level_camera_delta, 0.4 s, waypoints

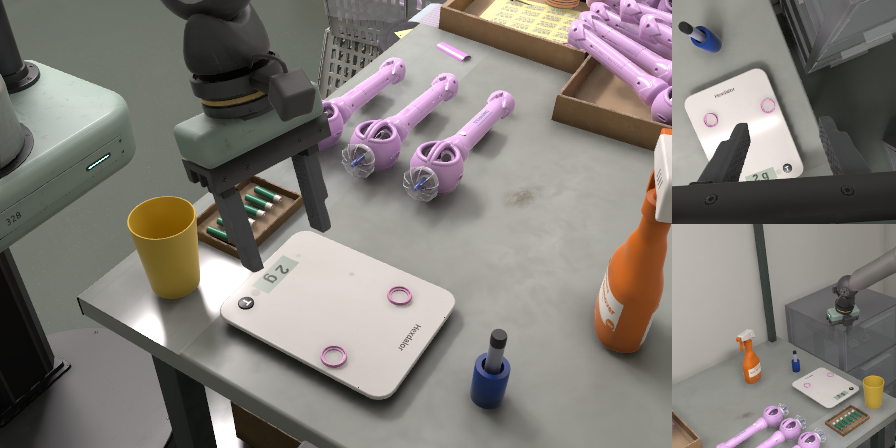R -47 410 458, 21 96 -19, -77 4 -64, 61. Camera 611, -1 66 75, 100 1 0

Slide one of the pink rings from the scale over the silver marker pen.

R541635515479461483485
